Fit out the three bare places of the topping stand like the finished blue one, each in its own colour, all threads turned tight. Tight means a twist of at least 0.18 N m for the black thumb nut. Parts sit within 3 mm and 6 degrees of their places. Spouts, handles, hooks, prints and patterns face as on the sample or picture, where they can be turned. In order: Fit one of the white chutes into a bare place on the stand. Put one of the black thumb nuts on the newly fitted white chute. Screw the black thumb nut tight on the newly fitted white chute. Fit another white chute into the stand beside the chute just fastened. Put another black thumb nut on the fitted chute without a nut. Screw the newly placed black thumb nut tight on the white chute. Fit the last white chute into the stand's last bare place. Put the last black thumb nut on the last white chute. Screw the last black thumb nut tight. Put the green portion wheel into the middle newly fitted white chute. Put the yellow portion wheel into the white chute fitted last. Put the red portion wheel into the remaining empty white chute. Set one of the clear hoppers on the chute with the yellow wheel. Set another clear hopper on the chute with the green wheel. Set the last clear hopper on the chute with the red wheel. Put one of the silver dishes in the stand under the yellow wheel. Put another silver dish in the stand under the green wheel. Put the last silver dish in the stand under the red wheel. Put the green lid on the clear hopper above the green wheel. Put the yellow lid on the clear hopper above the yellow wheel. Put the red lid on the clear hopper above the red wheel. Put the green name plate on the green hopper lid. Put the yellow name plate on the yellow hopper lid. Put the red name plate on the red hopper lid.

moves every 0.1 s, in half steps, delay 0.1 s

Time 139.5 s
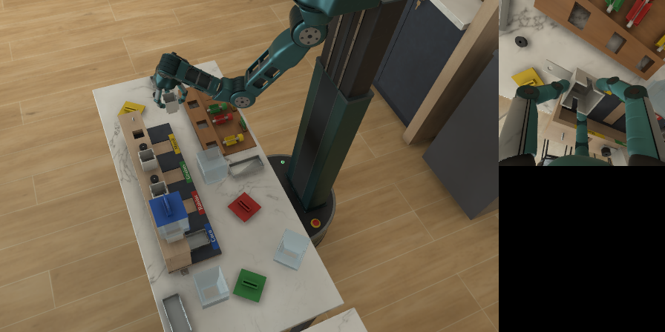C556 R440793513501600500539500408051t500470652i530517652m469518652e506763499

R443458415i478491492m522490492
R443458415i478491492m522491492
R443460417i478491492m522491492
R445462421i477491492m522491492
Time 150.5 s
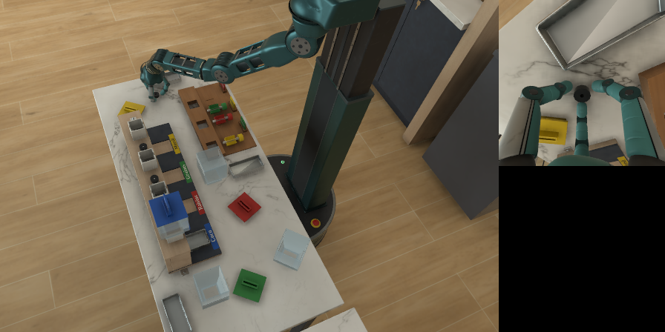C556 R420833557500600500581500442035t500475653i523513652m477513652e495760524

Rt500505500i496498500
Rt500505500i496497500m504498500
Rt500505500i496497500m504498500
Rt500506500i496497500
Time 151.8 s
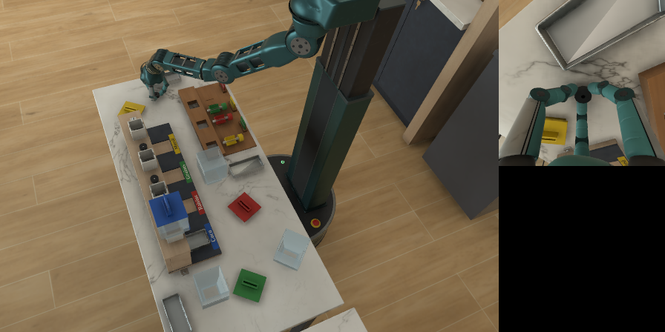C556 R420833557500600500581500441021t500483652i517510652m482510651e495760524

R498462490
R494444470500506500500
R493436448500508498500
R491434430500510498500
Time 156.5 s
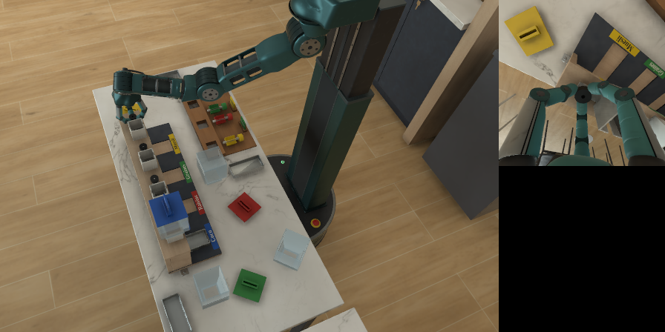C556 R411798496503600498535497406021t500483652i517510652m482510651e480745490

R500502500500522500500i486492493m512495495
Rm512495495
Rm512495495
Rm512495495
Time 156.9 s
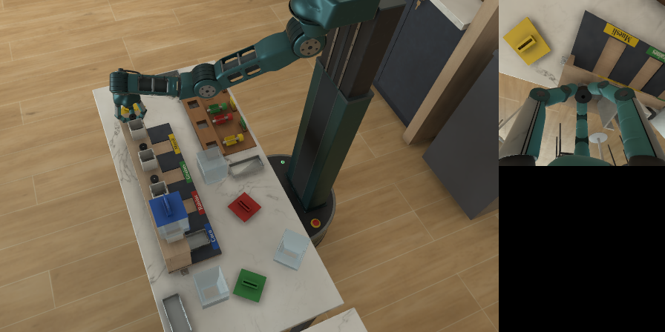C556 R411798496503600498526497403022t500483652i517510652m482510652e479743490

Rm512495495
Rt500498501i495498498m503500500
Rt500479506i517510506m485510505
Rt500452506i538522505m461523505
Rt500441500i551530500m456525503
R500500500t500461497i539523496m465520498
Rt500476494i525514494m475514494
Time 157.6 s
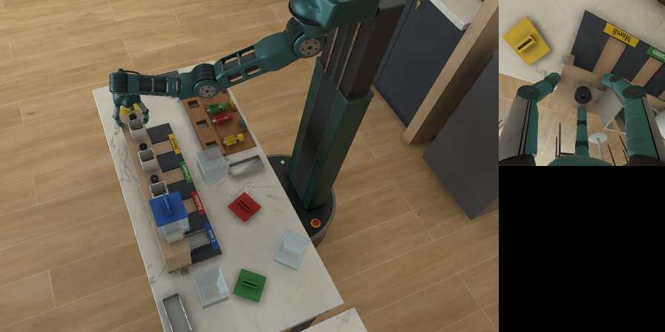C556 R411798496503600498526497404125t500427656i562536656m441534657e479743490

hold
Rt500492497
R500500502t500497499
R504500512500498500500t500497499m499501500
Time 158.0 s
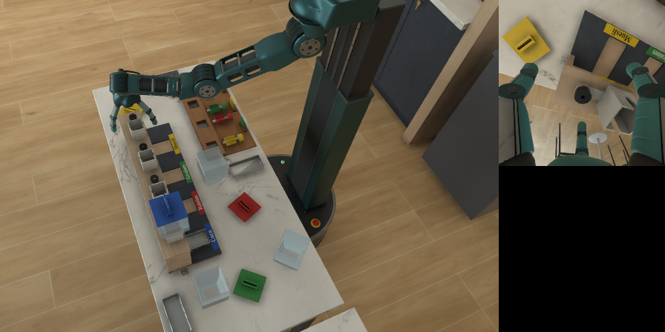C556 R411798496503600498526497404148t500416653i573542653m428542652e479743490

R508500526500496500500t500499500
R516498546502492502500t500501500
R519498564502488504500t500501500
R523498572502486502500t500501500
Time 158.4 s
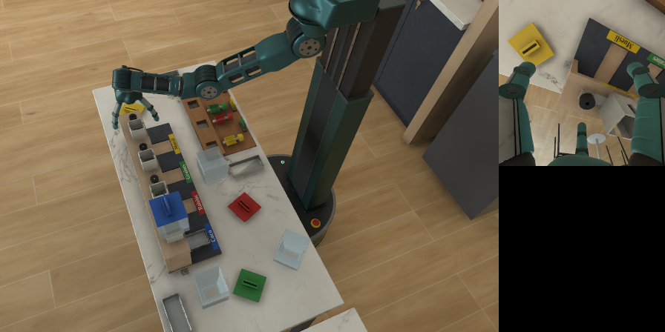C556 R413798503502600499530498405148t500416652i573542652m427542652e483751495

R521498570502486502500
R517500554502490502500
R512500536502494502500
R506498518
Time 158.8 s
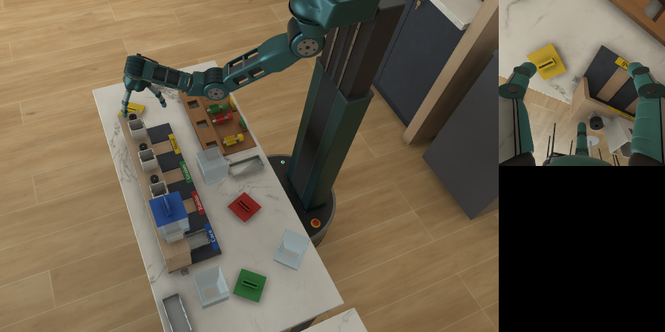C556 R417797517500600500538500408148t500416652i573542652m427542653e488757501

hold
R500500500
hold
hold
R512500496
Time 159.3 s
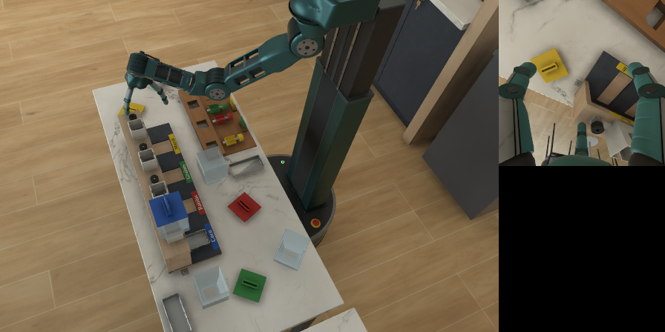C556 R418797518500600500539500408148t500416652i573542652m427542653e488758501

R524500492
R528500492
R526500494
R526500494
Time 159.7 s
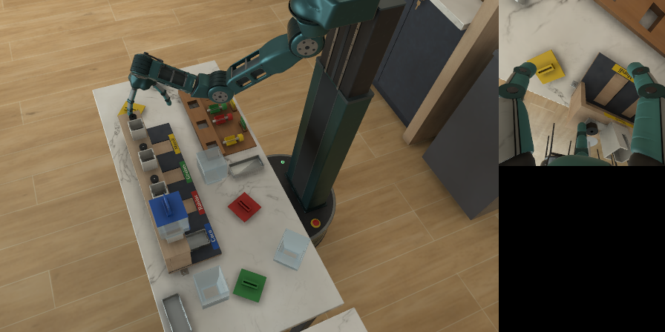C556 R422797517499600501538501408148t500416652i573542652m427542653e492762501

R528502486
R528502478498496498500
R522502472m497502498
R510500470m495503498
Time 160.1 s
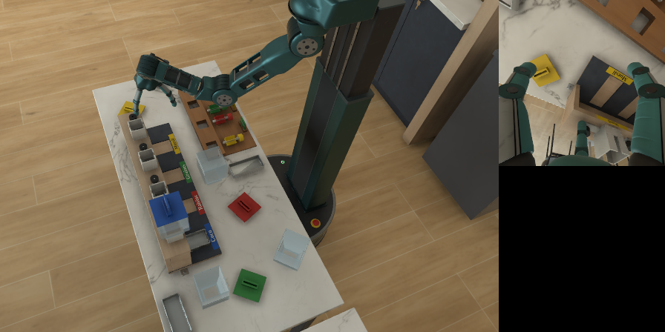C556 R427797515500600500538500408148t500416652i573542652m431540654e495765500

R498500470m493504497
R488500474m491505497
R480502478m490506496
R472500486m490506496
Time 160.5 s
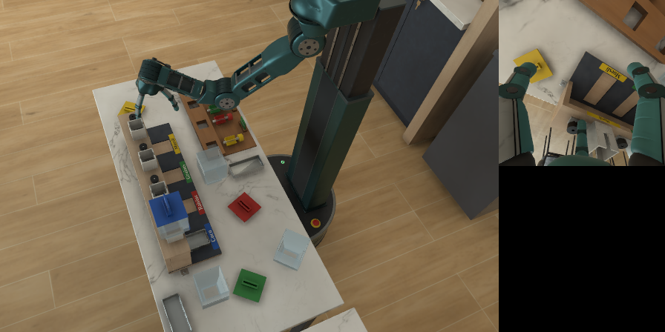C556 R428797510500600500539500408148t500416652i573542652m431540654e495765497

R468500496m490506495
R466498508
R472500518
R480500522m502499501
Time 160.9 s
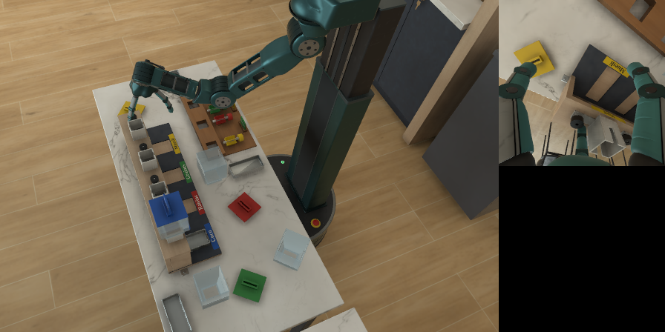C556 R422797509500600500540500408148t500416652i573542652m421546650e491760497

R490500524m505497502
R500498524m506496503
R508498522m506497503
R518500520m507496503
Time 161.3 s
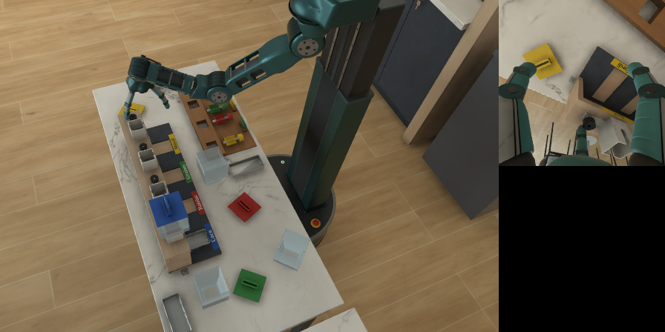C556 R420797514500600500539500408148t500416652i573542652m422545650e490760500

R526500516m508495504
R532500504m509495504
R534500492m509495504
R532502478m507496503
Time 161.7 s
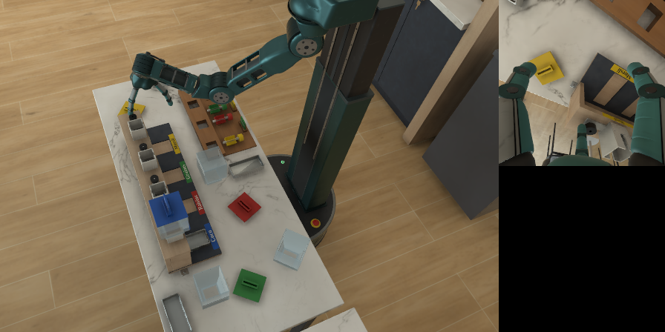C556 R424797517499600500537500407148t500416652i573542652m429541653e493763501

R526504470
R512500472m498501499
R500502476m495503498
R490500478m494504498
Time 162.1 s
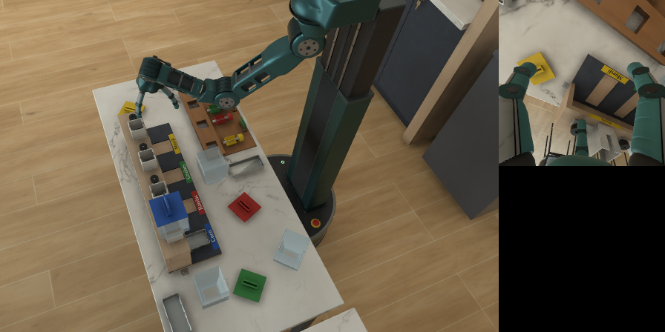C556 R428797512500600500539500408147t500416652i573542652m433539655e496765498

R484500480m492505497
R476500486m491505496
R468500494m489506495
R464498506m489507495
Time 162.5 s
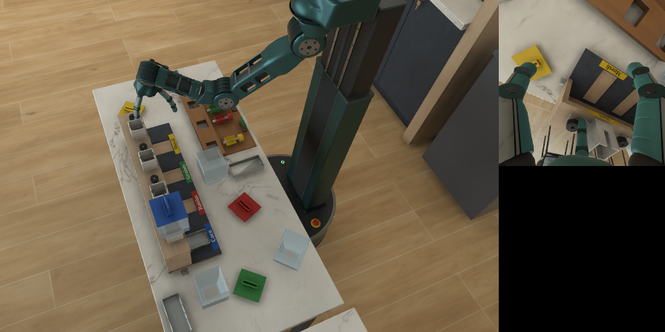C556 R426798508501600500541499409148t500416652i573542652m432539655e493763497

R466498518m491505496
R476500526
R488500526m502499501
R498498526m505497502
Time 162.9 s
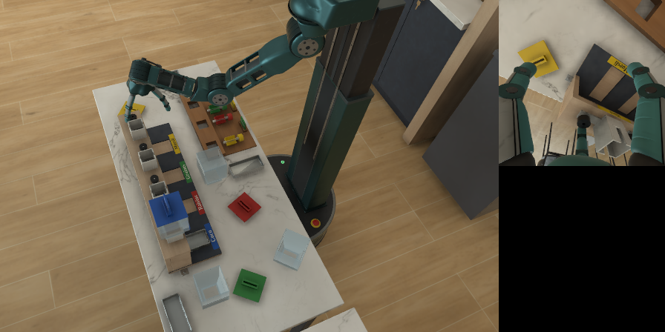C556 R420798512500600500540500408148t500416652i573542652m421546649e490759499

R508498522m506497503
R516500518m506497503
R522500516m507496503
R530500508m509495504
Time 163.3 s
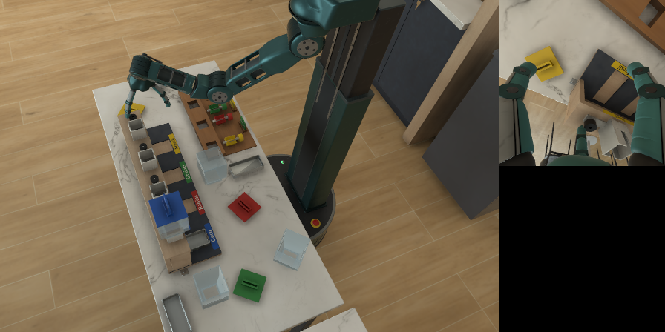C556 R421797516499600500538500408148t500416652i573542652m421545650e491761501

R536500496m510494504
R534502482m508495504
R528504470
R514500470m499501500
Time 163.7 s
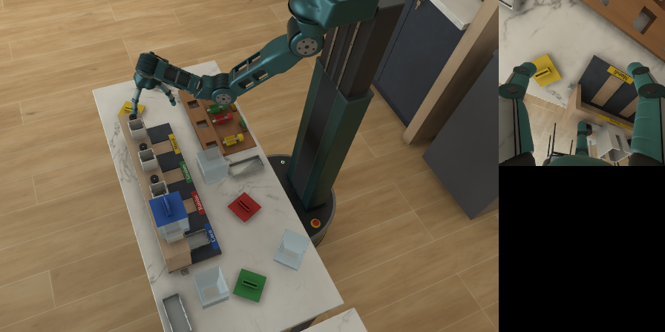C556 R427797514499600500538500408148t500416652i573542652m432539655e495765500

R502502474m496502498
R492502476m494504497
R484500480m492504497
R476498484m490506496
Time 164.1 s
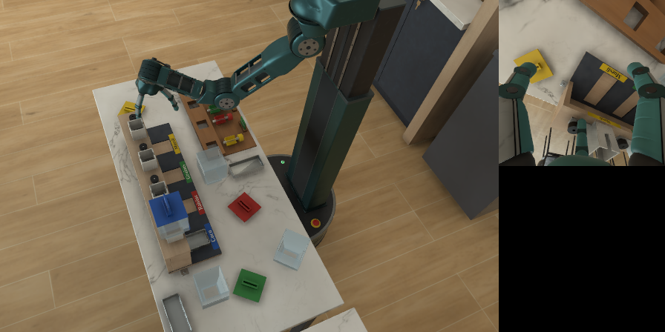C556 R427798510500600500540500408146t500416652i573542652m434538655e495765497

R470498492m489507495
R466498504m488507495
R464498516m489506495
R474500524
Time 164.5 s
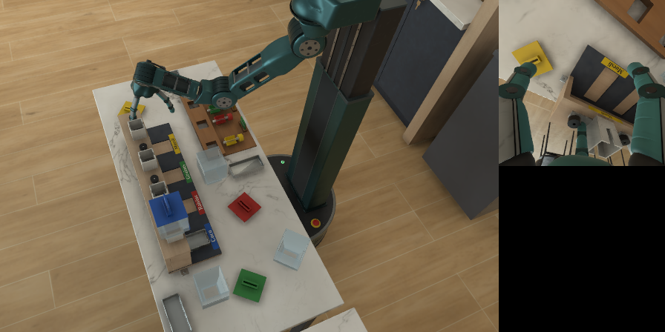C556 R422798509500600500540500409148t500416652i573542652m422545650e491761497

R486500526m500500501
R496498526m504497502
R502498524m506496503
R500500524m506496502
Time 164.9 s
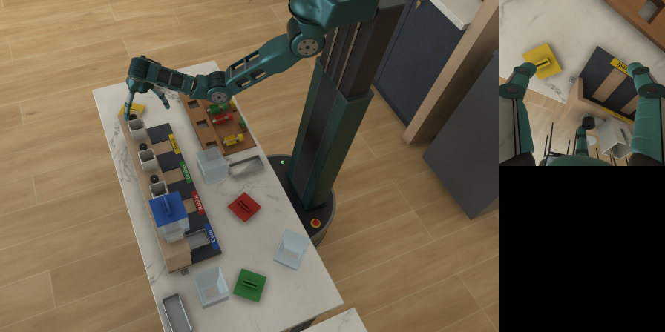C556 R420797514500600500539500408148t500416652i573542652m422545650e490759500

R496502524m507496503
R490500516m506496503
R488498508m501499501
hold
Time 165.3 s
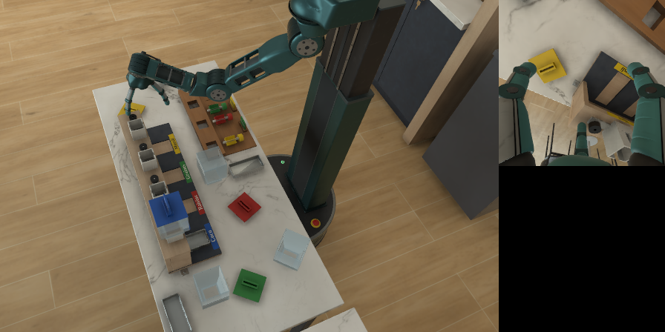C556 R418797518500600500539500408148t500416652i573542652m428541653e488758502

hold
hold
R500500500
hold
hold
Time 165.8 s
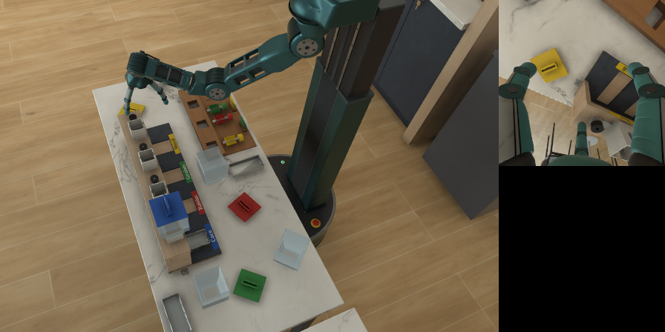C556 R418797518500600500539500408148t500416652i573542652m428542653e488758502

R510500496
R522500492
R528500492
R528500494
